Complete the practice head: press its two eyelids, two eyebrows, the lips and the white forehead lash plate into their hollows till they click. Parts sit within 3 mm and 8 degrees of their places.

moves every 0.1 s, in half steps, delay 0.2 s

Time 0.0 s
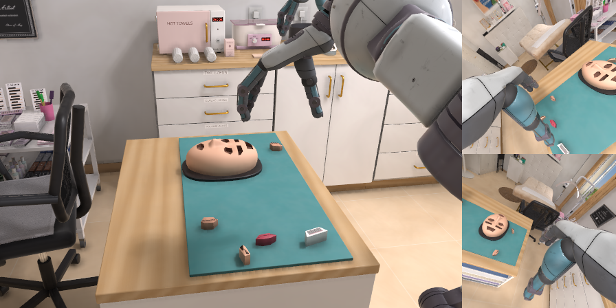C526 R554549585499600500400499503119t521486652i530630654m506630655e653578608 L519565445500600500600500498119t522514652i530370654m506370654e552530331

hold
B500498500
B500491500
B500482500
B500475500
B500470500
B500468500
B500470500
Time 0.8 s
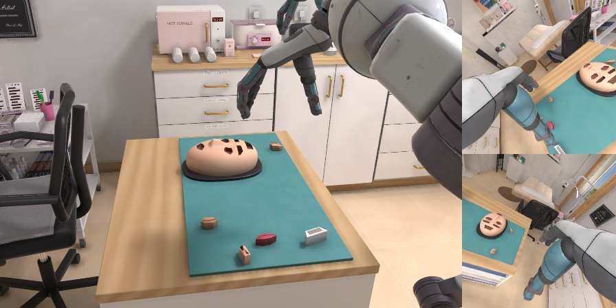C526 R555549592499600500400499503119t521486652i530630654m506630655e653578617 L519565453500600500600500498119t522514652i530370654m506370654e552530340

B500476500
B500484500
B500492500
hold
hold
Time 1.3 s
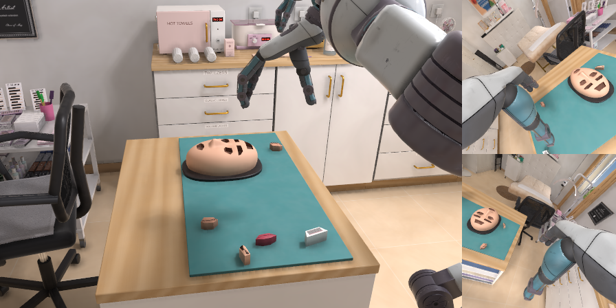C526 R555549606499600499400499503119t521486652i530630654m506630655e654578628 L519565466500600500600500498119t522514652i530370654m506370654e552530351

hold
hold
hold
hold
hold
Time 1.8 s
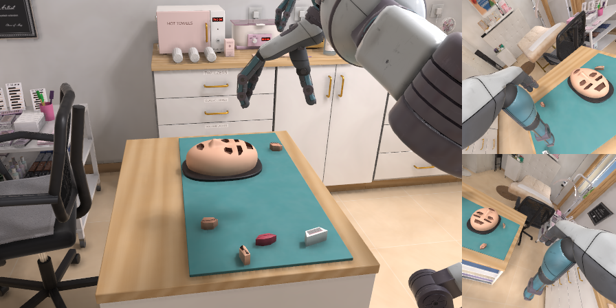C526 R555549605499600500400499503119t521486652i530630654m506630655e654578628 L519565465500600500600500498119t522514652i530370654m506370654e552530351

hold
L496524498500494500500t500497501i500503501m500503500
L491550496500486500500t500494501i500506501m500507500
L479574487500470500500t500491501i500509501m500510500
L466584481500454500500t500490500i500510500m500511500e484518521
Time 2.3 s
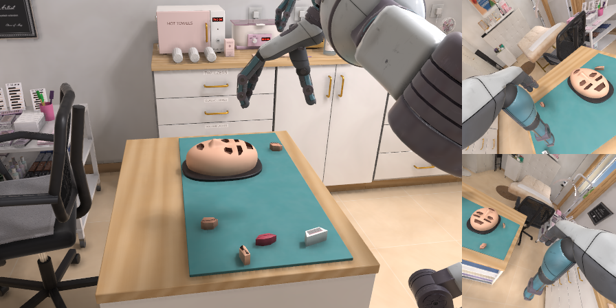C526 R555549605499600500400499503119t521486652i530630654m506630655e654578628 L519568465500600500600500501119t522512652i530372654m506371654e551532351

L458586476500440500500t500489500i500510500m500511500e489490532
L454582473500432500500t500489500i500510500m500511500e492468542
L452572473498428501500t500489500i500510500m500511500e492460549
L451566471498428501500t500489500i500511500m500511500e491460556
L451564471498430501500t500489500i500511500m500511500e492462561
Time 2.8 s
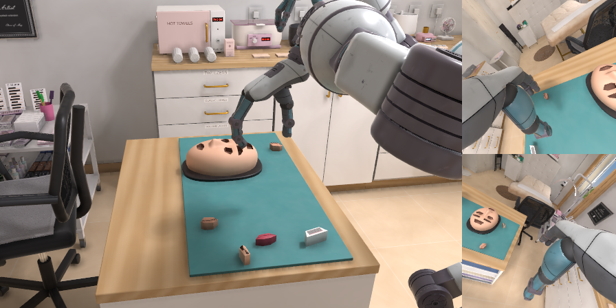C526 R555549605499600500400499503119t521486652i530630654m506630655e654578628 L509588460500600501589499546087t522496653i530388655m506388654e548530359

L450564469498430501500t500489500i500511500m500511500e487480561
L448562470498428501500t500490500i500511500m500511500e485488562
L451562471499428498500t500491500i500511500m500511500e484496560
L452560473498432501500t500491500i500511500m500511500e486496559
L455556475498438501500t500491500i500506500m500505500e486504552
